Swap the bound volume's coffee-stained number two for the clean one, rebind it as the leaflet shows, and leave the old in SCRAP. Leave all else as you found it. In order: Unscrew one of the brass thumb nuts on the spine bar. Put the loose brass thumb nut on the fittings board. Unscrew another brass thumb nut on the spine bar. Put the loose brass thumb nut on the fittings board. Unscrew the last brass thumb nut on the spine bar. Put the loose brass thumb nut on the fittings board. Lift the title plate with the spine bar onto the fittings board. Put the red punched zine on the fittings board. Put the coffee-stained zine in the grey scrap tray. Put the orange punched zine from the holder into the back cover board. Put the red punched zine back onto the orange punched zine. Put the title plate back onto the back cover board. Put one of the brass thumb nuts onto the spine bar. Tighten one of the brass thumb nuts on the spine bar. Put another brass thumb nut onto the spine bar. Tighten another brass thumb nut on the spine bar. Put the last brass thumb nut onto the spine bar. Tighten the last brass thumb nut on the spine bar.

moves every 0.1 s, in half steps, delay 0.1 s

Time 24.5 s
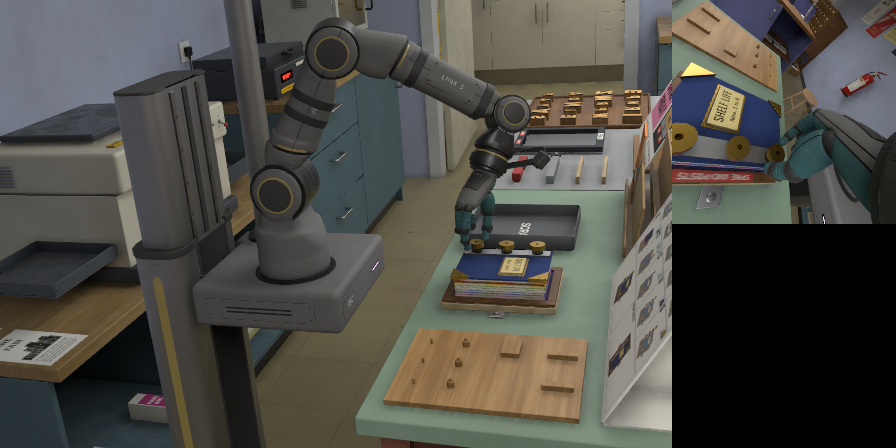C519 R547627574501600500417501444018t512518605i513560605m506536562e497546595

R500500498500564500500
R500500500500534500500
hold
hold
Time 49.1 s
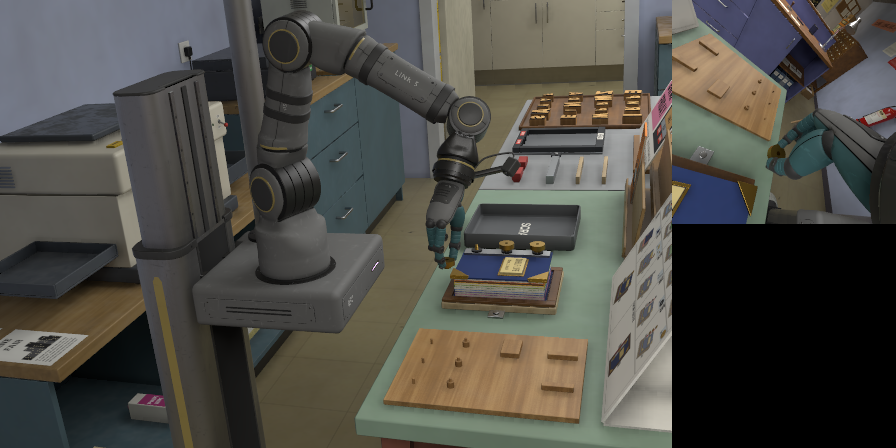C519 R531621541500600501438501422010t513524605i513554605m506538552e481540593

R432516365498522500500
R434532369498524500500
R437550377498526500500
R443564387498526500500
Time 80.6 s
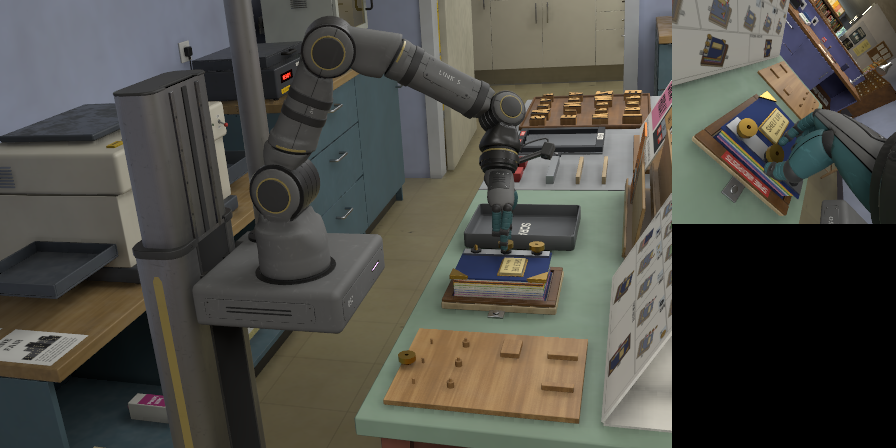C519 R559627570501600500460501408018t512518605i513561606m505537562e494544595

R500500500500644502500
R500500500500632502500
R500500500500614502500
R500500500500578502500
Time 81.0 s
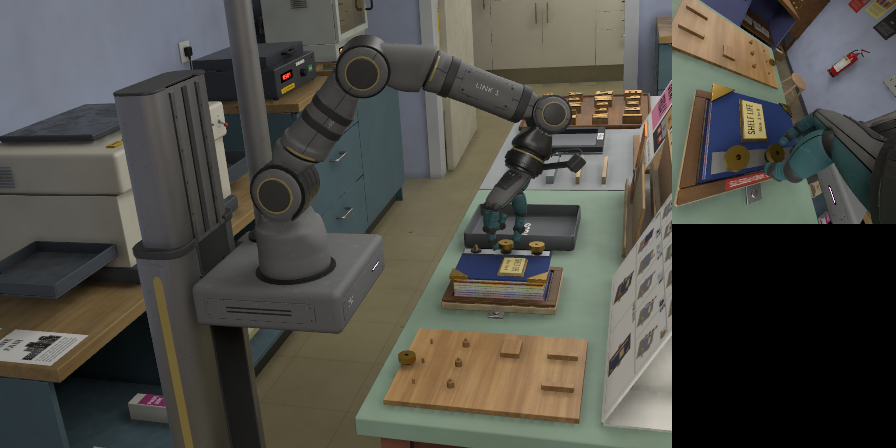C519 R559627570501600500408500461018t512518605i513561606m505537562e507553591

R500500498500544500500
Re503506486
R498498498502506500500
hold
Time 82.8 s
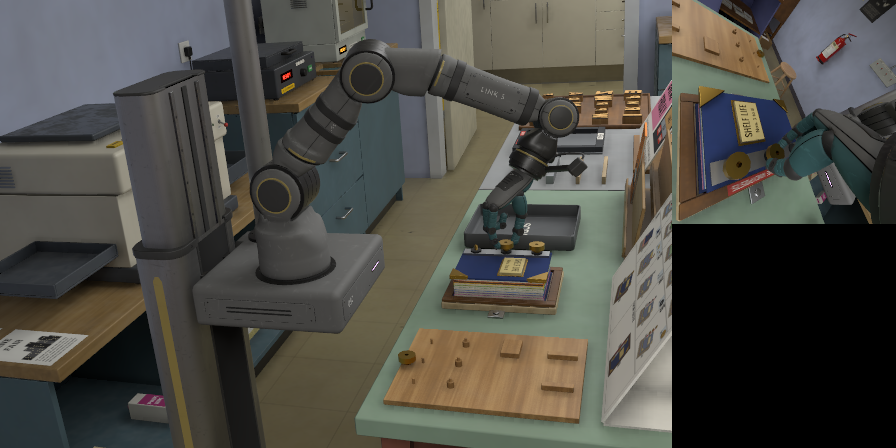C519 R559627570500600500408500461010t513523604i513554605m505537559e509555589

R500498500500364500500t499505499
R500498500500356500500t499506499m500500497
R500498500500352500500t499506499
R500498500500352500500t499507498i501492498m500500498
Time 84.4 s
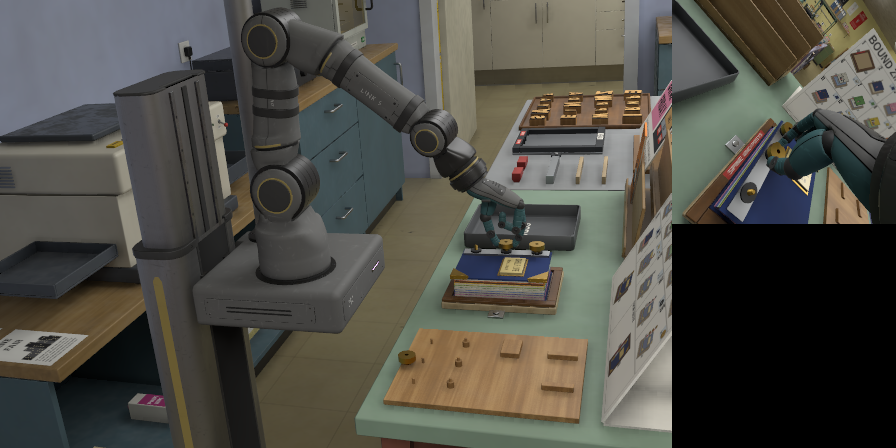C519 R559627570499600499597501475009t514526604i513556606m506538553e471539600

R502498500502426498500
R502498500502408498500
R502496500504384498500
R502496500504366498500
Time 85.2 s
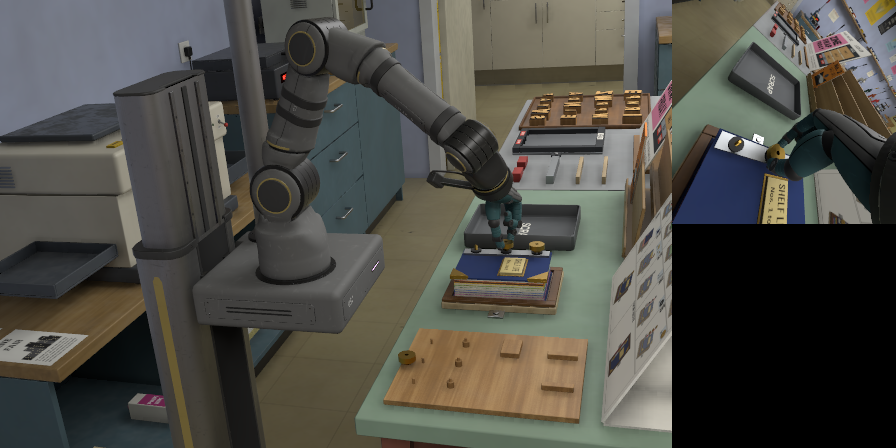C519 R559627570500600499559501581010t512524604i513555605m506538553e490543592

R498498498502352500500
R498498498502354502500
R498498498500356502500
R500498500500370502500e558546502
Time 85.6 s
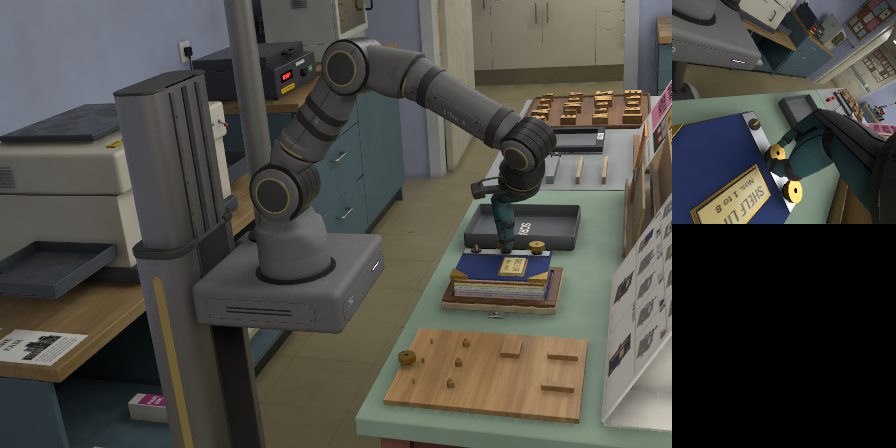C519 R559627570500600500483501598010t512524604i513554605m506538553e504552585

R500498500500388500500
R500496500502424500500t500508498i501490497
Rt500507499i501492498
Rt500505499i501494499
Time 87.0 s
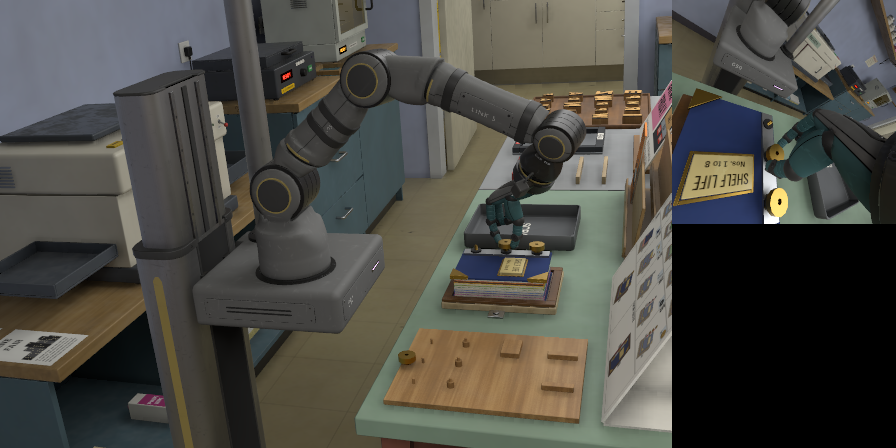C519 R559627570500600500447500585014t513521605i513557606m506538554e510557585

R498498498502636500500m500499504
R498498498502642500500t500499500i500502500m500500505
R500498498502644498500m500500505
R500498500502646498500m500500505
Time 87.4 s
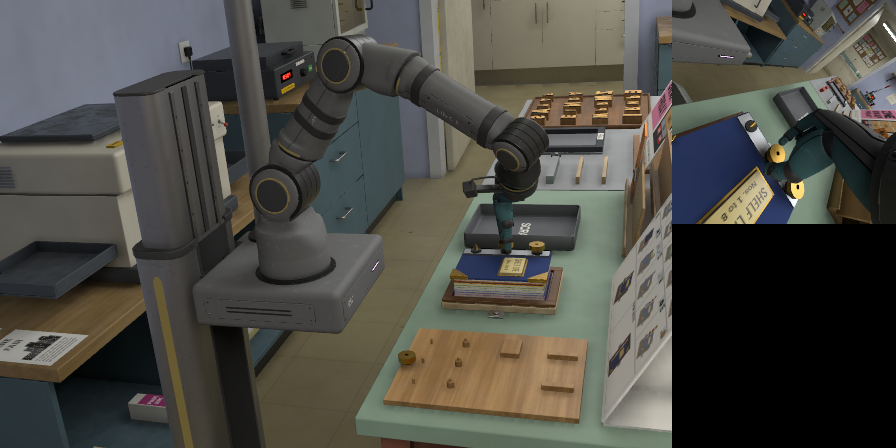C519 R559627570500600499514501599019t513518605i513561606m506537557e500549586

R500498500500646498500
R498498498500644500500
R498498498500640500500
R498500498500634500500
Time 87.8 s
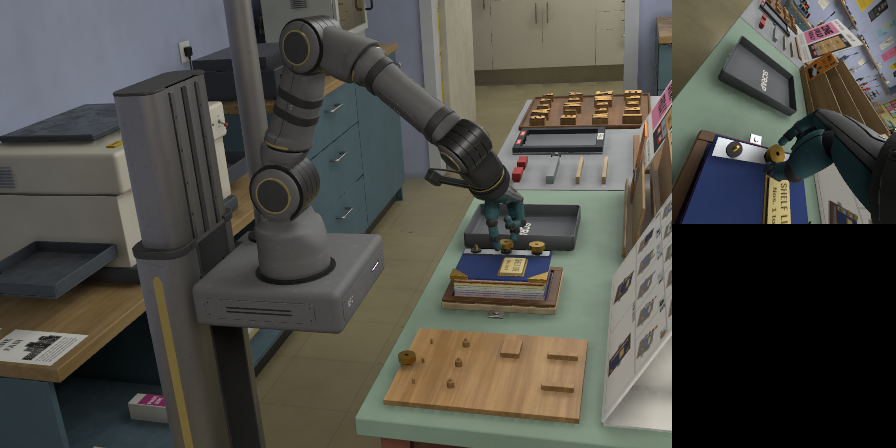C519 R559627570500600499580501560018t513518605i513560606m506537562e485542593

R498500498500618498500
R500498498500598498500
R502496498500580498500
R504496500500570498500
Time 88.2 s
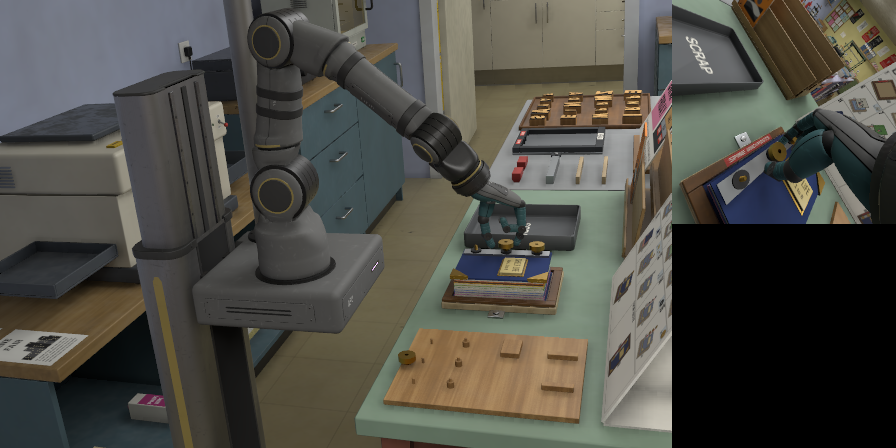C519 R558627570499600500600501497018t513518605i513560606m506537562e473539598

R504498500500566498500
R504498500500566498500
R504498500498566498500
R502498498498568500500
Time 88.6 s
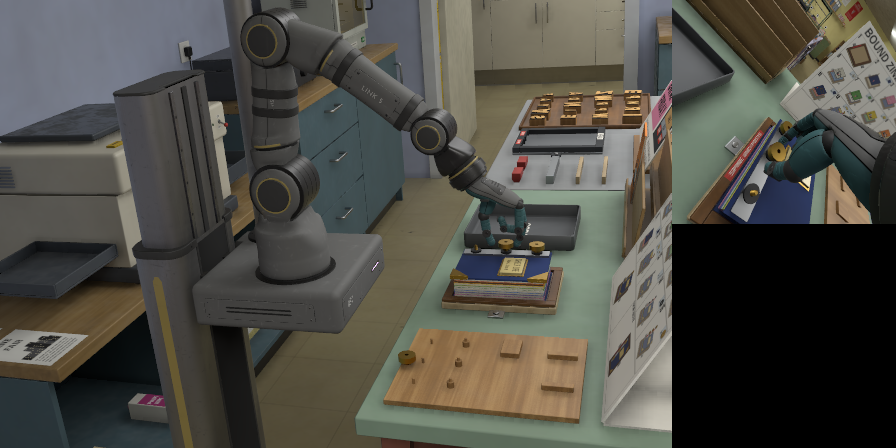C519 R559627570499600501592501462018t513518605i513561606m506537562e471539600

R502498496498572498500
R502498496498592498500
R502498496498614498500
R504496496498634498500
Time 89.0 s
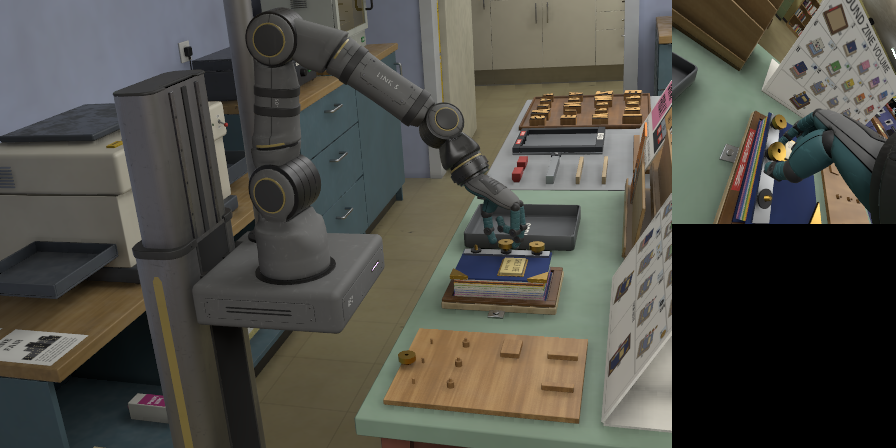C519 R558627571499600501571501430018t513518605i513561606m506537562e473539601

R504496496498642498500
R502498498498646500500
R500500500498646502500
R500502500500646502500
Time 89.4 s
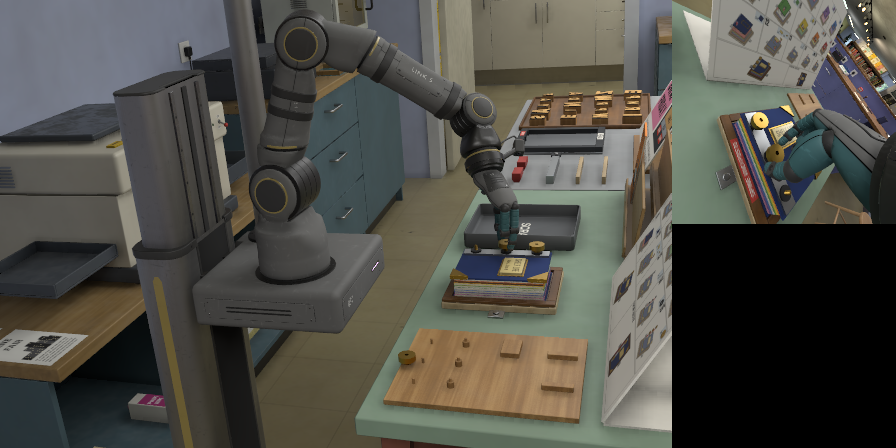C519 R559626570501600501506501400018t513518605i513561606m506537562e486541597

R498502500500646502500
R498502500500646502500
R498500500500644502500
R500500500500630502500
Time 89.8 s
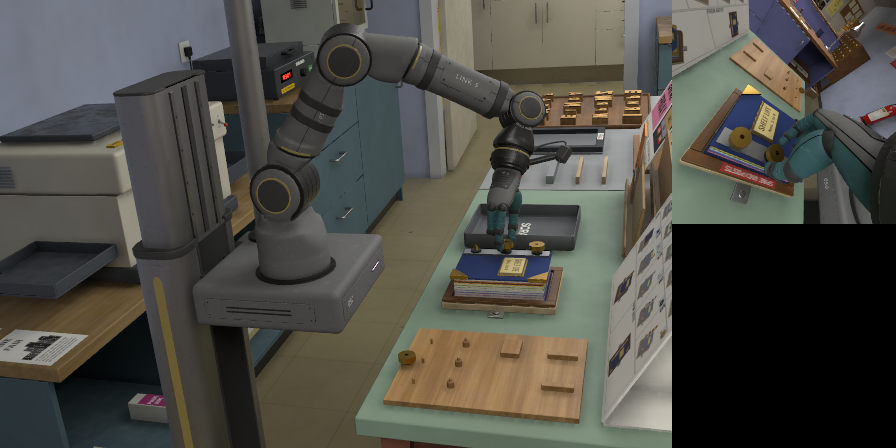C519 R559627570501600500433501426018t513518605i513561606m506537562e502549593

R500500500500610502500
R500500500500574502500
hold
R500500498500516500500
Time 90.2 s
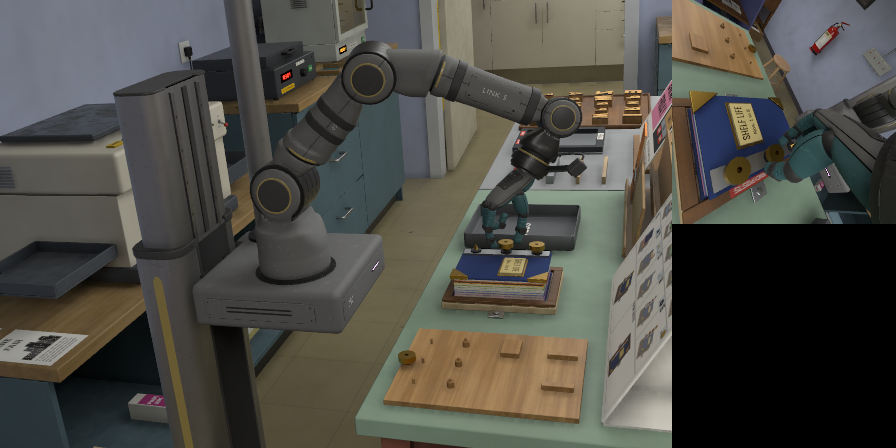C519 R559627570500600500402500480018t513518605i513561606m506537562e510556589

R500498498
hold
hold
Rt500503500i500496500
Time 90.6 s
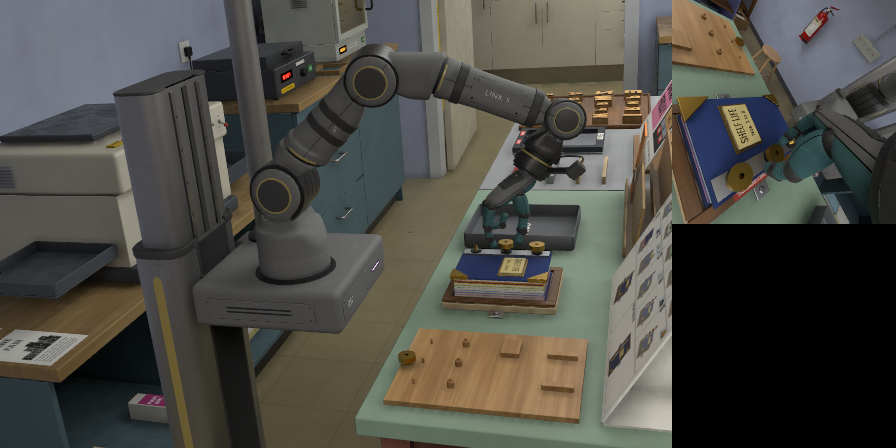C519 R559627570500600500401500487018t513518605i513561606m506537562e511557588

R500500498500498500500t500505500i500493500
R500500498500496500500t500505500
R500500498500492500500t500505500i500493500
R500500500500486500500t500501500i500497499
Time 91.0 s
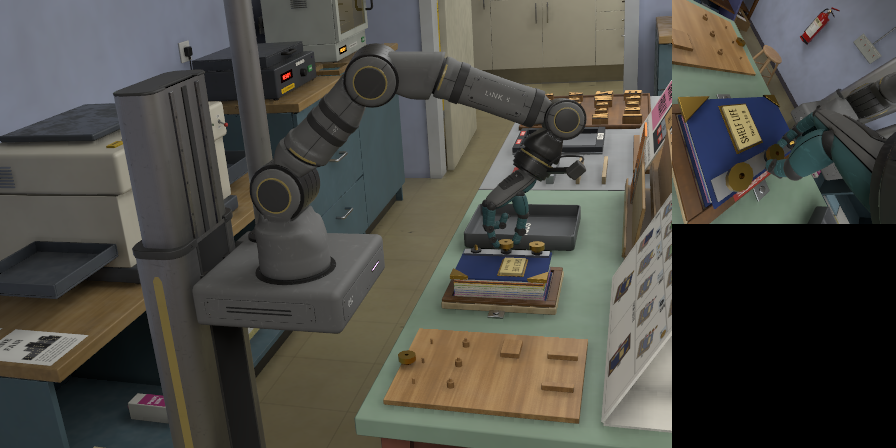C519 R559627570500600500401500486012t513522605i513556606m506537562e511557588

R500500500500478500500t501505498i501492497
R500500500500458500500t501511497i502487496m500500497
R500500500500434500500t500514496i502485495
R500500498500404500500
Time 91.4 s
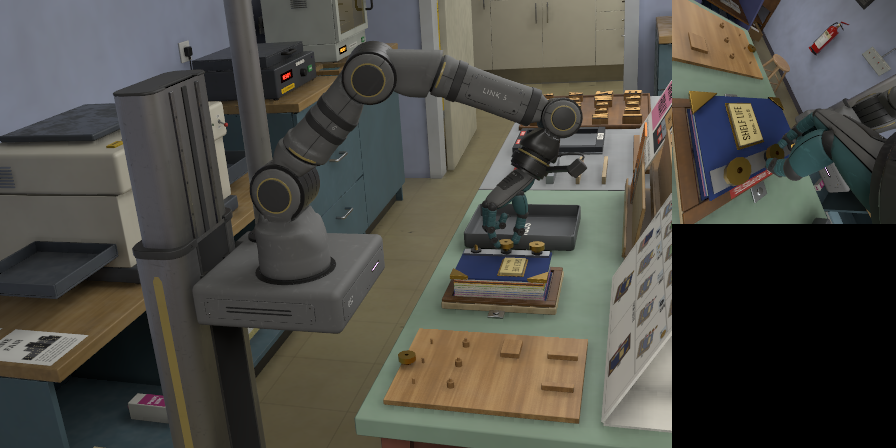C519 R559627570500600500404500472010t514523604i513554605m506537560e510556589

R500500498500380500500m500500497
R500498500500364500500
R500498500500356500500m500500497
R500498500500354500500
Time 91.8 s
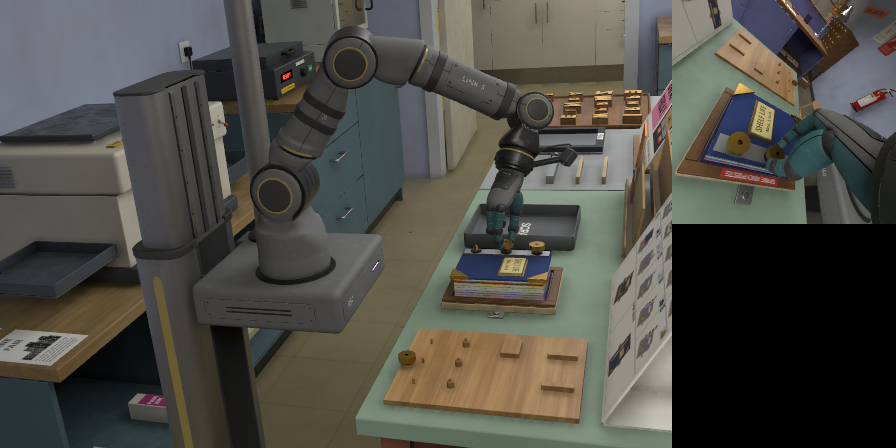C519 R559627570501600500439500421010t513523604i513554605m506537557e503549593

R500498500500354500500m500500498
R500500500498354500500
R500500500498356500500m500500498
R498500502498360500500
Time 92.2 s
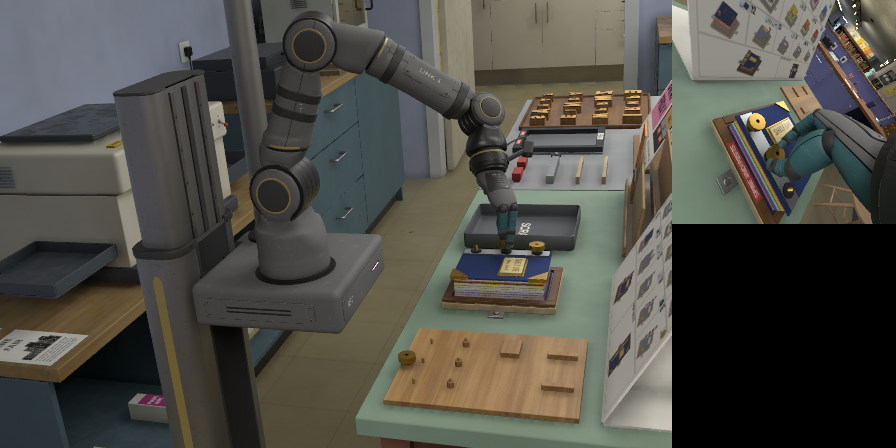C519 R559627570500600500513500401010t513523604i513554605m506537555e487542598

R498500502500366500500
R498500502500384500500
R498498500500404498500
R500498498500422498500
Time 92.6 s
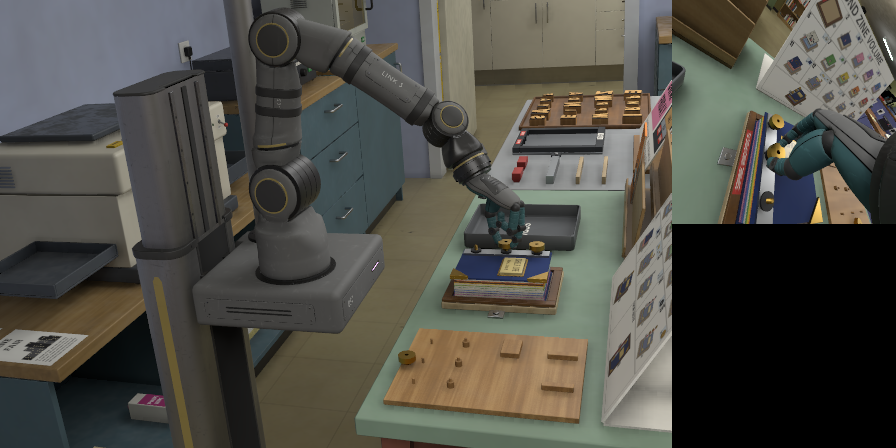C519 R559627570499600500574501433009t513525604i512556606m506537554e474539601

R500498498500432498500
R500500498500436500500
R500500498500436500500
R500500498502434500500t500510497i503483495m500501499
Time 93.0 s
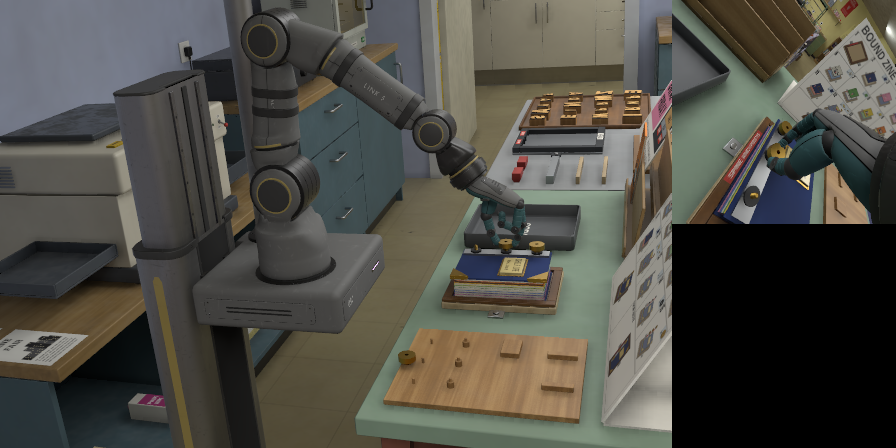C519 R559627570499600499594500466009t513525604i512556606m506537554e471539600

R500500498502432500500
R502500498502426498500
R502498500502406498500
R502498500504384498500
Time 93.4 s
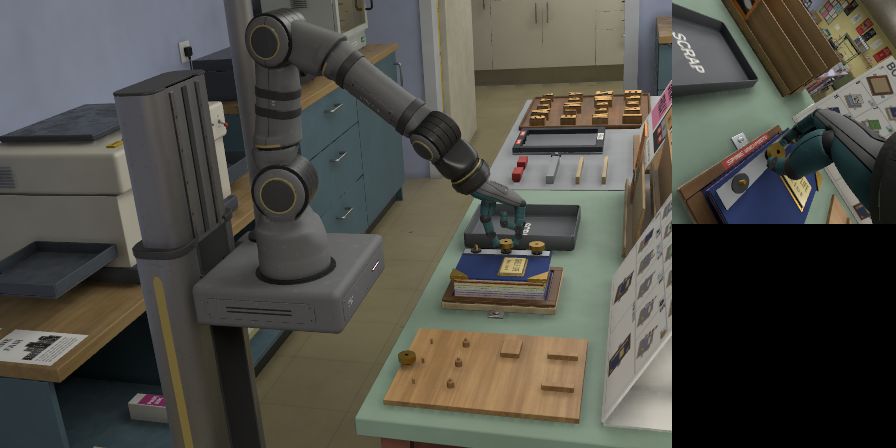C519 R559627570499600499600501502009t513525604i513556606m506538553e473539598

R502498500504366498500
R502498498504358498500
R500500498504354500500
R500500498502354500500
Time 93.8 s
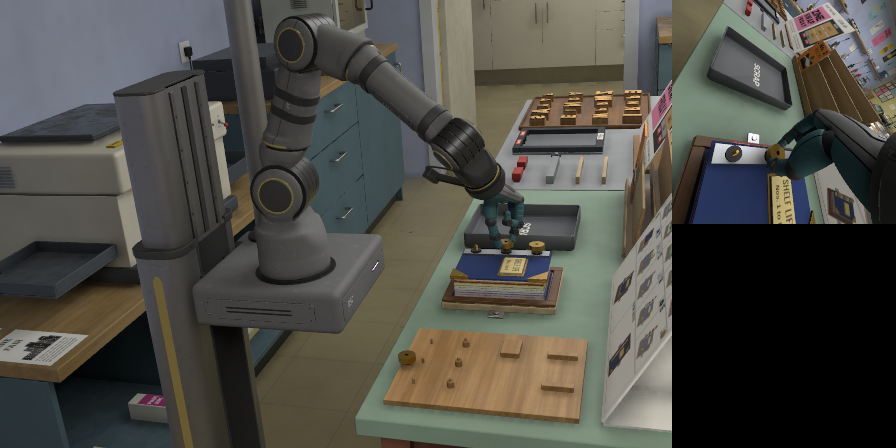C519 R559627570500600499575501566010t512524604i513555606m506538553e485541594

R500500498502354500500
R498500498502354500500
R500500498502354502500
R500500498500358502500
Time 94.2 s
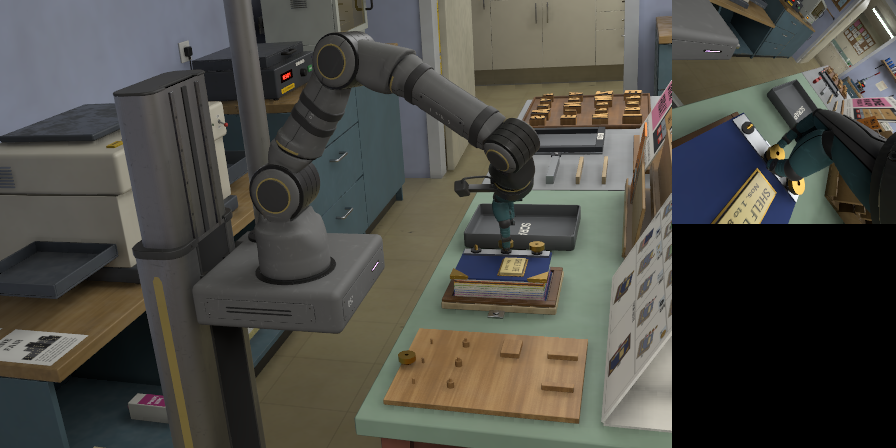C519 R559627570501600499505501600010t512523604i513554606m506538553e501549587

R500500498500372502500
R500500498500392502500
R500496498500422500500
R500492500500452500500
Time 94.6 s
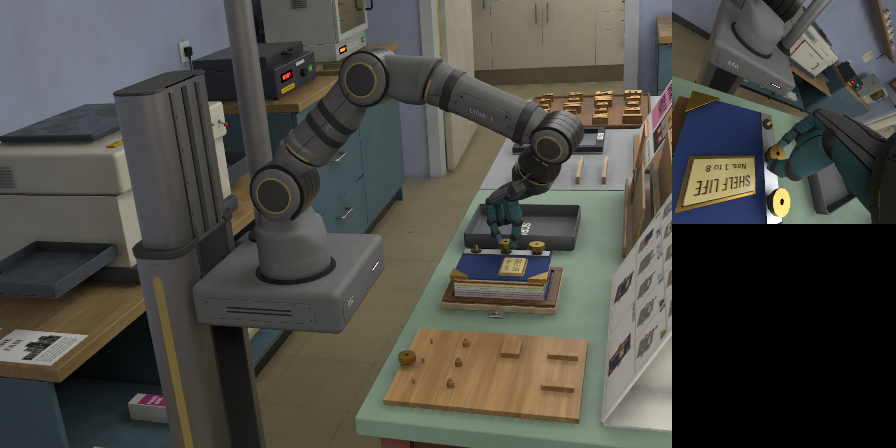C519 R559627570500600500441500581010t512523604i513554606m506538553e510557585

R500492500500474500500
hold
hold
Rt502513496i502486495
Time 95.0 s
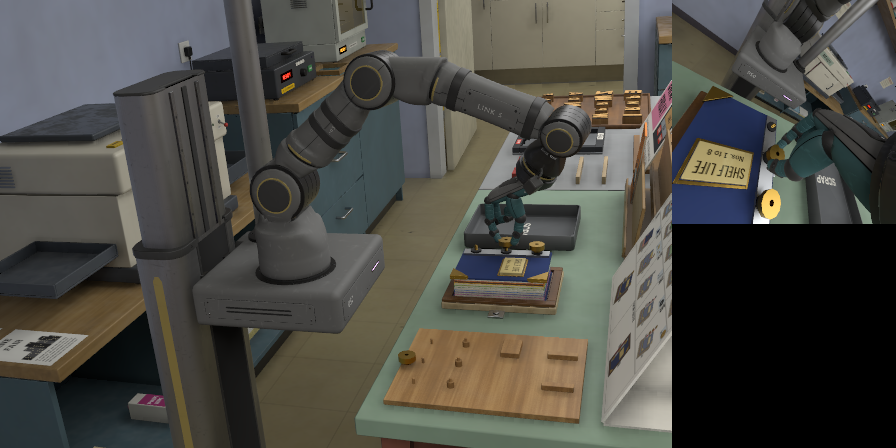C519 R559626570500600500429500570010t511523604i513553605m506538553e512558586

hold
hold
hold
R493486488500514500500
R481476471500530500500
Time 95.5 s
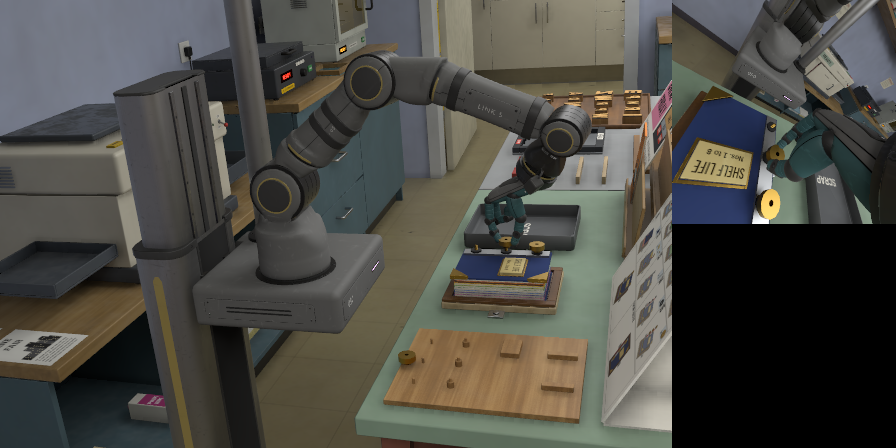C519 R559626570500600500429500570010t512523604i513553605m506538553e512558586

R461476440500564500500
R442482411500594500500
R429490391500618500500e441468467
R421494383502628500500t503514497e439470471
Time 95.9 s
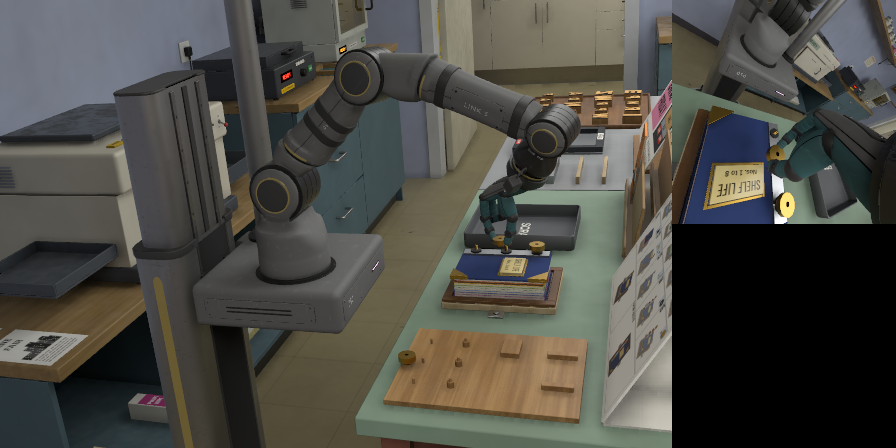C519 R555623563500600499449501586010t512523604i513553605m506538553e507555583

R419496380502632500500
R419496380500632500500
R419496378500634500500
R417496378500634500500
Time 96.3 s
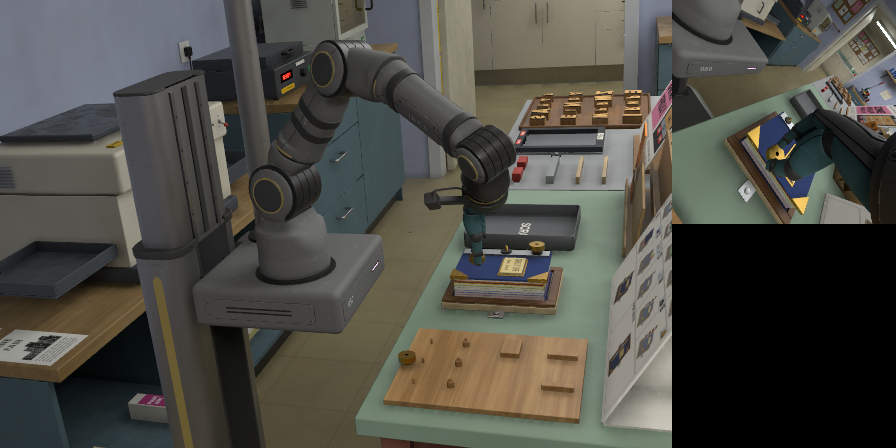C519 R542622545500600500517500599011t513522605i513553605m506538553e498551579

R417496378500634500500
R419496380500632500500
R421500383500634500500
R425504389498634500500
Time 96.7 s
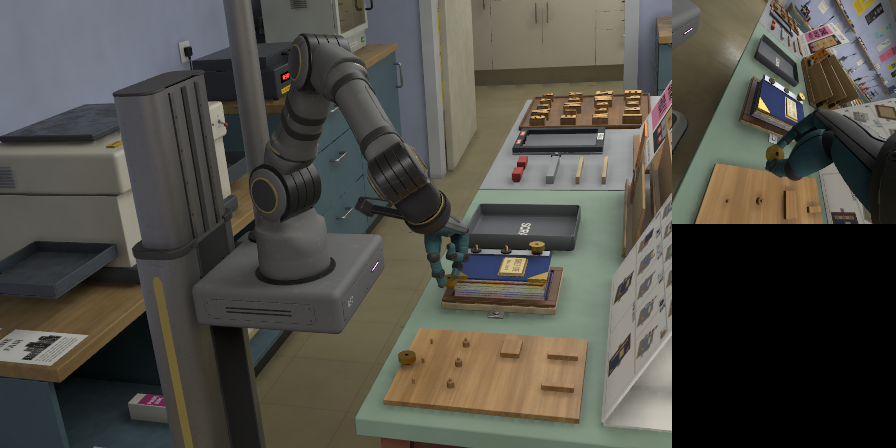C519 R530622526500600500578500562011t513522605i513553605m506538553e490548577

R430516399498638500500
R438526409498638500500
R447536422500640500500e487486529
R453544430500638500500e499490528
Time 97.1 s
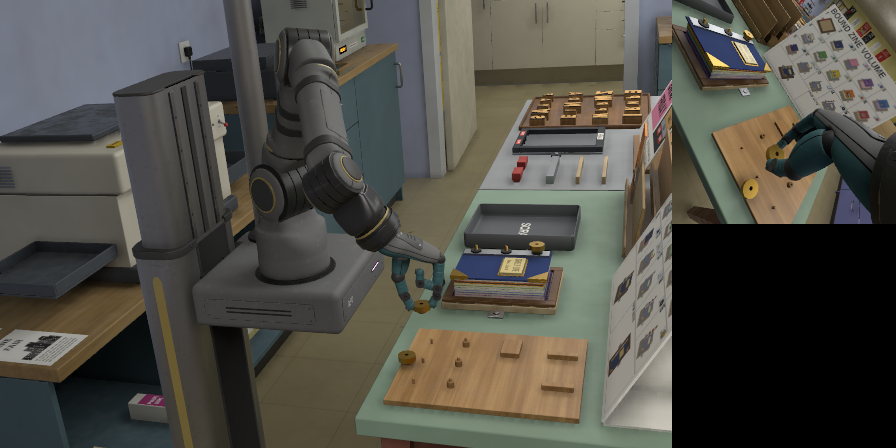C519 R518623509500600500600500493011t513522605i513553605m506538553e484545579

R459548438498636500500
R462550444498628502500t502515496i501488496
R472552457498608502500
R483552471498582502500
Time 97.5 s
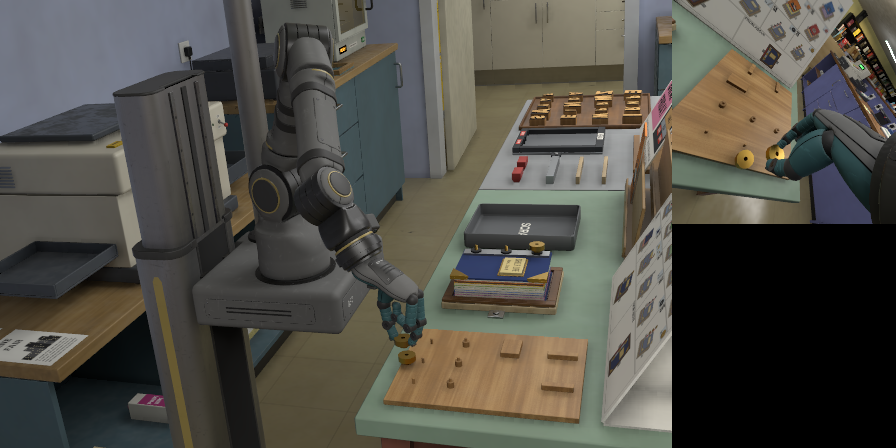C519 R511631499501600501569500428011t513522605i513553605m506538553e485544582

R495546486498552502500
R500536496498528502500
R502522500
hold
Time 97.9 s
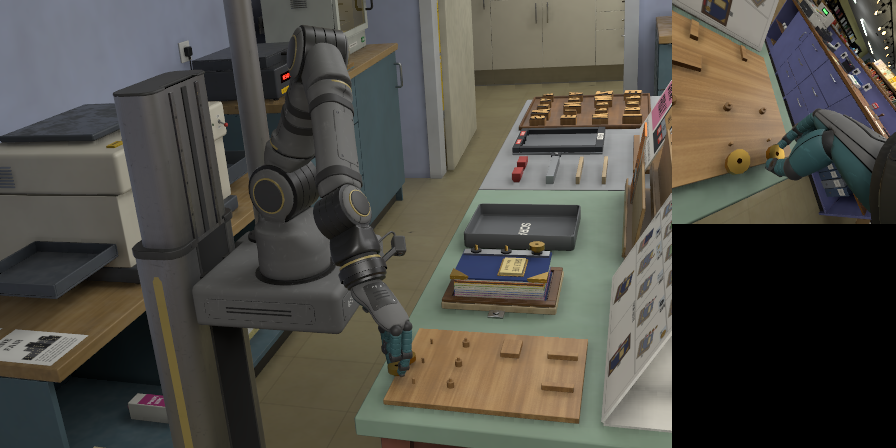C519 R508638495501600501538500407010t513523605i513553605m506538553e490546582

hold
hold
hold
Rt501507498i501493498
Rt499500500i500499500
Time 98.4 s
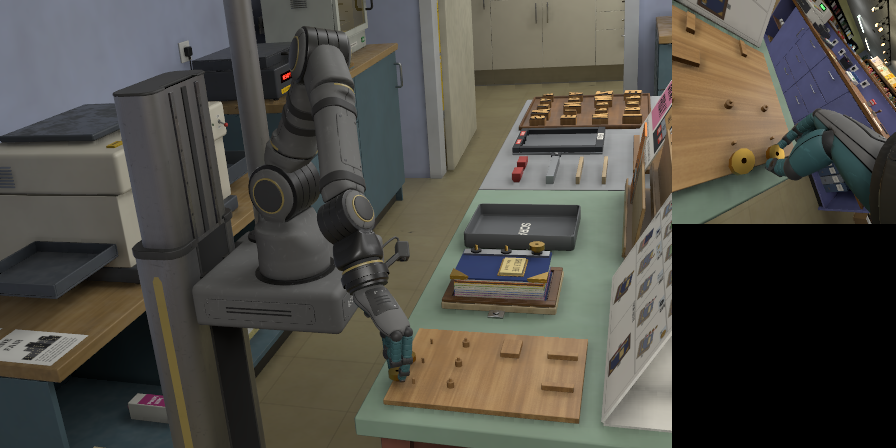C519 R509639495500600500536500407010t513523605i513553605m506538553e490546581

Rt500499500i500501500
Rt500499500i500502500
Rt500498500i500502500
Rt500497500i500502500
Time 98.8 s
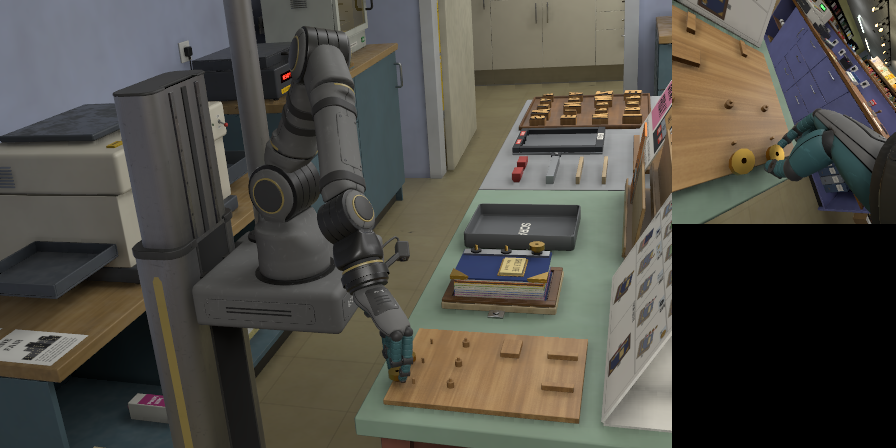C519 R509639495500600500536500407014t513521605i513555605m506538553e490546581

Rt500492500i500508500m500499504
Ri500509500m500498506
Rm500498506
Rt500498500m499500505
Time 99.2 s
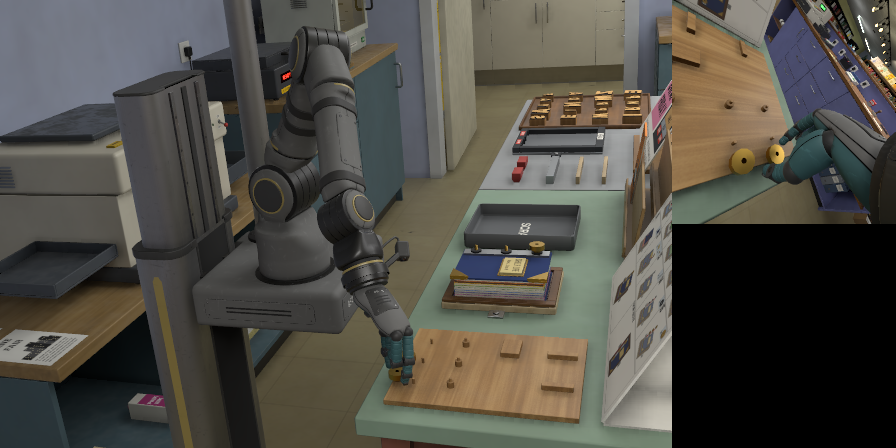C519 R509639495500600500536500407023t513514605i513563606m506537557e490546581

Rm499500504
hold
Rm500500502
hold
R502488500500506500500
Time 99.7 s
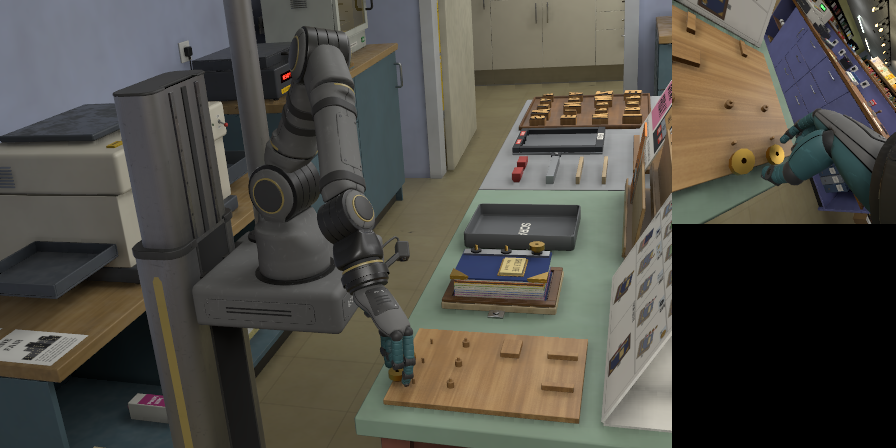C519 R509639495500600500536500407025t513513605i513565605m505536562e490546581

R506466504500516500500
R515448515500532500500
R529436529500550500500e568512591
R538432542500566502500e595532612
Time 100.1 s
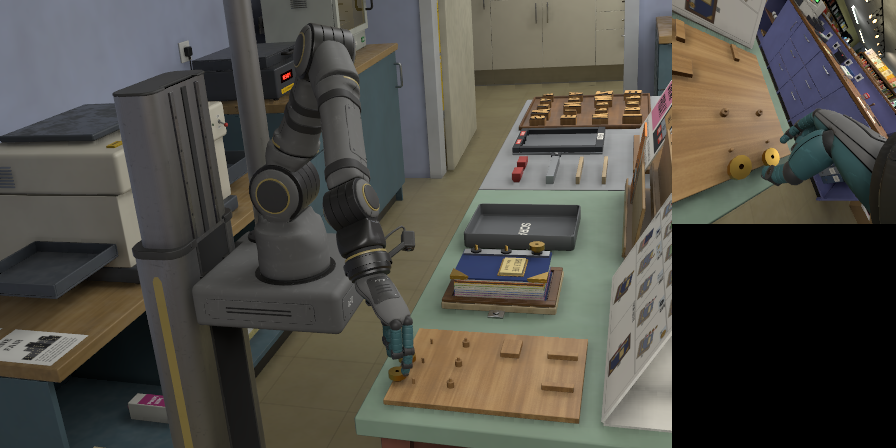C519 R510635497500600500527500404025t513513605i513565605m505536562e492546585

R552432556500576502500e620564631
R569434575498584502500
R584446592496584502500
R596466606496578502500
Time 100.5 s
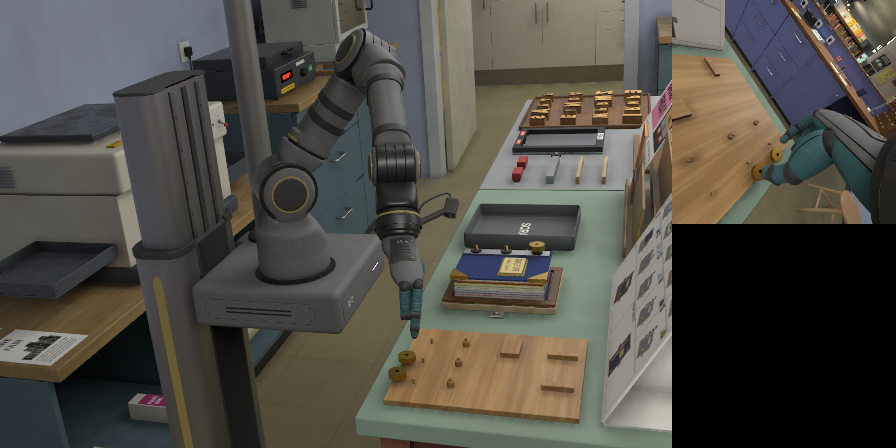C519 R517625506500600501488501401025t513513605i513565605m505536562e508553603

R599484610498570500500
R599496612500566500500
R599502612500564500500
R599504614502562502500
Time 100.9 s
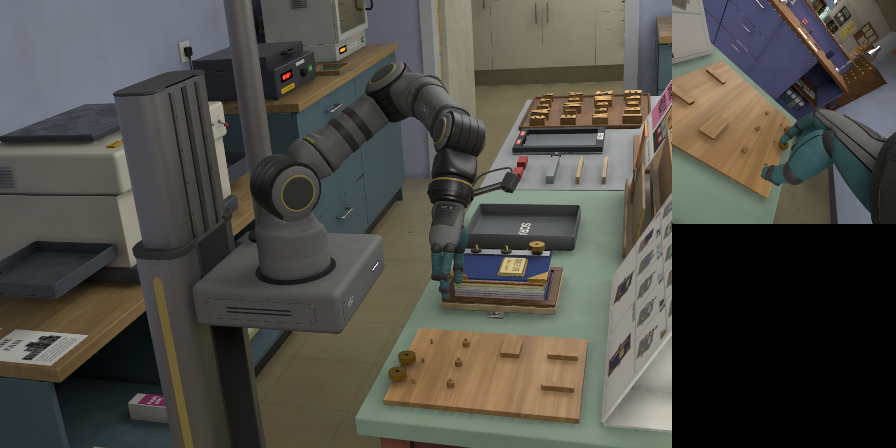C519 R533621522501600499452500412025t513513605i513565605m505536562e521571621

R599504614502562502500
R599504614502562502500
R599504612502562500500e522544489
R597504612504562500500e525540475
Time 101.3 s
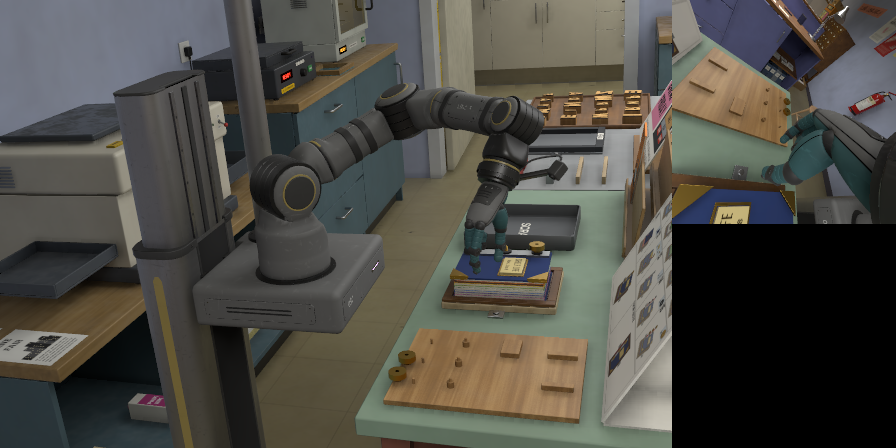C519 R548621540500600498426499433025t513513605i513565605m505536562e524581627

R595506610504562500500e526530461
R593506608504560500500e520506449
R584510596504556500500e517492439
R567518577504550500500e511478434
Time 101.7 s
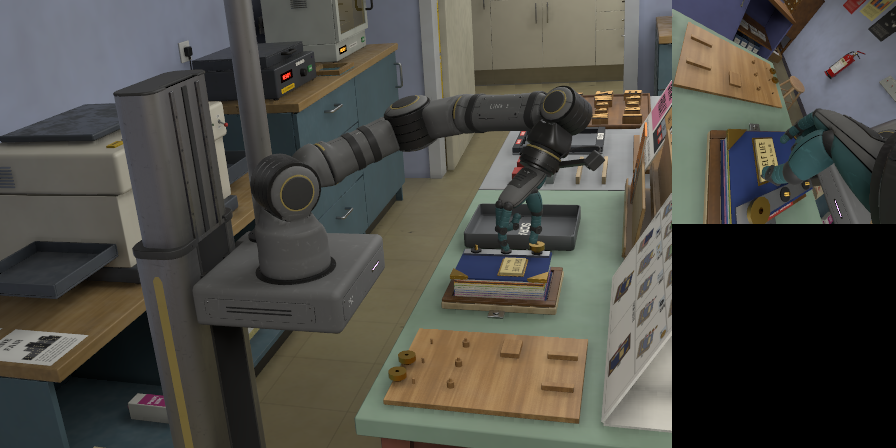C519 R564622557500600498408499461025t513513605i513565605m505536562e527586623

R546526552504542500500e507476438
R525534529504532498500e504476452
R511532513504522498500e501486468
hold
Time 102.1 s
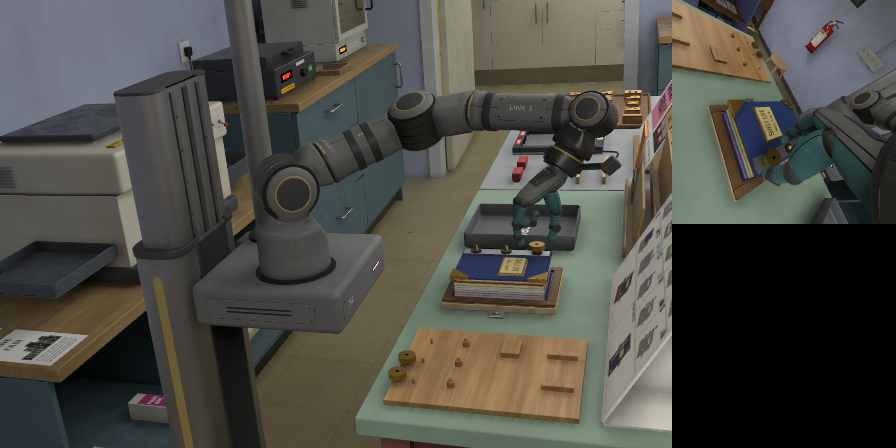C519 R571626566499600499402499482025t513513605i513565605m505536562e529583614

hold
hold
hold
hold
hold
